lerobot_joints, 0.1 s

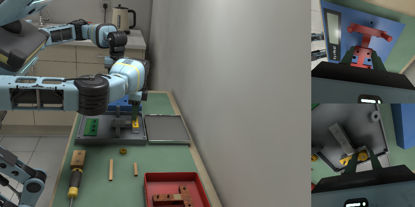R joints 118 2 -89 68 -92 90 -102, 561 33 866, 0 1 -100, 22 98 1, 36. L joints 125 56 -89 112 -86 93 -35, 482 271 916, 1 0 -100, 100 -1 1, 50. Torso joints 357. Base. Camera 465 -927 1393, 16 89 -43, 99 -14 9
{"right_j1.pos": 118.4, "right_j2.pos": 2.4, "right_j3.pos": -89.0, "right_j4.pos": 67.9, "right_j5.pos": -92.0, "right_j6.pos": 89.6, "right_j7.pos": -101.9, "right_grip.pos": 33, "left_j1.pos": 124.8, "left_j2.pos": 55.5, "left_j3.pos": -88.8, "left_j4.pos": 111.6, "left_j5.pos": -86.4, "left_j6.pos": 93.2, "left_j7.pos": -34.6, "left_grip.pos": 45, "t1.pos": 356.8, "forward.pos": 0.0, "left.pos": 0.0, "turn_left.pos": 0.0}

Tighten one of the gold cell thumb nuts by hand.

{"right_j1.pos": 118.4, "right_j2.pos": 2.3, "right_j3.pos": -89.1, "right_j4.pos": 67.5, "right_j5.pos": -91.7, "right_j6.pos": 89.7, "right_j7.pos": -132.3, "right_grip.pos": 33, "left_j1.pos": 124.8, "left_j2.pos": 55.6, "left_j3.pos": -88.8, "left_j4.pos": 111.6, "left_j5.pos": -86.3, "left_j6.pos": 93.2, "left_j7.pos": -34.6, "left_grip.pos": 36, "t1.pos": 356.9, "forward.pos": 0.1, "left.pos": 0.1, "turn_left.pos": 0.0}
